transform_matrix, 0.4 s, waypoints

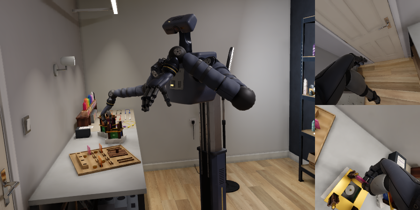R 213 -793 154, -23 12 -96, 82 -51 -26, 1, tips 15 35 125, 20 52 123, 5 50 121, -13 68 122, -28 70 110. L 457 319 436, 0 0 -100, -100 0 0, 96, tips 15 12 123, 21 -106 124, 4 -106 125, -13 -107 122, -28 -104 102. Base. Camera 1071 1307 625, -52 -84 -16, -84 54 -6
right matrix: 0.524 0.819 -0.233 0.213 0.851 -0.511 0.121 -0.793 -0.020 -0.262 -0.965 0.154; gripper: 0.001; thumb: 0.015 0.035 0.125; index: 0.020 0.052 0.123; middle: 0.005 0.050 0.121; ring: -0.013 0.068 0.122; little: -0.028 0.070 0.110
left matrix: 0.002 -1.000 -0.004 0.457 -1.000 -0.002 0.003 0.319 -0.003 0.004 -1.000 0.436; gripper: 0.096; thumb: 0.015 0.012 0.123; index: 0.021 -0.106 0.124; middle: 0.004 -0.106 0.125; ring: -0.013 -0.107 0.122; little: -0.028 -0.104 0.102
base: 0.000 0.000 0.000

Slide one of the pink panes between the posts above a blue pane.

right matrix: 0.524 0.819 -0.233 0.212 0.851 -0.511 0.120 -0.792 -0.021 -0.262 -0.965 0.146; gripper: 0.000; thumb: 0.015 0.040 0.123; index: 0.021 0.047 0.121; middle: 0.004 0.045 0.118
left matrix: 0.002 -1.000 -0.003 0.457 -1.000 -0.002 0.002 0.320 -0.002 0.003 -1.000 0.436
